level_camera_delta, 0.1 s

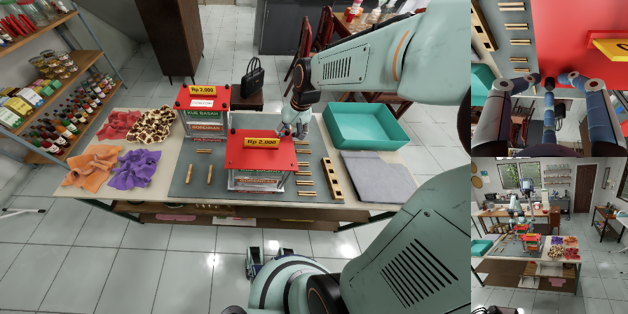R 201 447 410, 7 98 18, -84 -4 54, 34, tips 0 -24 146, 22 13 145, -22 12 146. Base. Camera 1507, 0 84 55, 100 0 0

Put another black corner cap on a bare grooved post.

R500499500498500501502t500502500i502501502m502499500 B500500500
